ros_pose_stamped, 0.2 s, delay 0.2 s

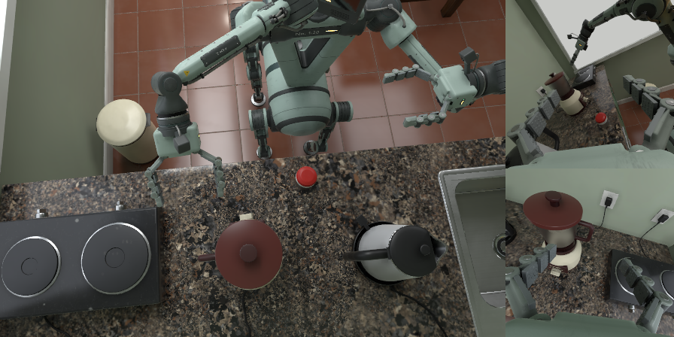R 645 -382 319, 82 5 -57, 6 -100 1, 116. L 468 87 339, 9 -99 -7, -97 -7 -25, 116. Camera 785 -258 1052, -26 2 -97, 10 100 -1
right_pose: {position: {x: 0.6451, y: -0.3816, z: 0.3186}, orientation: {x: -0.886, y: -0.031, z: -0.463, w: 0.011}}
right_gripper: {position: 0.1160}
left_pose: {position: {x: 0.4679, y: 0.0875, z: 0.3393}, orientation: {x: 0.475, y: -0.556, z: 0.558, w: 0.393}}
left_gripper: {position: 0.1160}

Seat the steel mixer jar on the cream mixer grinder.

finished: true
